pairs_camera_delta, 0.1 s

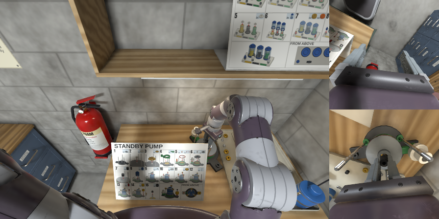R 241 177 809, 0 71 70, -52 -60 61, 22. L -384 343 493, 1 72 69, -96 20 -20, 94. Base. Camera 805, 0 -72 -69

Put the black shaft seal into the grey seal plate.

R: position x=+1 y=+4 z=+4 rotation rx=+0.1 ry=+0.0 rz=+0.0 grip=-22 | L: position x=+0 y=+0 z=+0 | base forward=+0 left=+0 turn_left=+0.0
